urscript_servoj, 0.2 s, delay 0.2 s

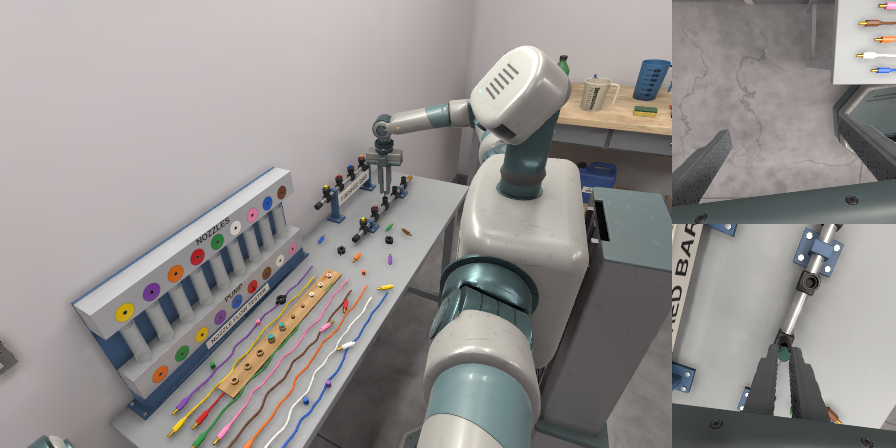R joints 84 81 -96 89 -91 78 -88, 497 -649 96, 0 0 -100, -100 -9 0, 14. L joints 18 108 -22 111 105 -82 14, 397 601 261, 0 0 -100, 0 -100 0, 128. Torso joints 774. Base. Camera 76 613 876, 38 -73 -57, -91 -40 -9
servoj([1.4710, 1.4213, -1.6814, 1.5473, -1.5813, 1.3627, -1.5349]) # right
rq_move(227) # right
servoj([0.3145, 1.8793, -0.3760, 1.9382, 1.8299, -1.4236, 0.2443]) # left
rq_move(0) # left
set_torso([0.774])
set_base([0.000, 0.000, 0.0000])

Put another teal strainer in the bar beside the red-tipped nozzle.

servoj([1.4532, 1.4165, -1.6882, 1.5419, -1.5828, 1.3381, -1.5351]) # right
rq_move(234) # right
set_base([0.000, 0.000, 0.0004])
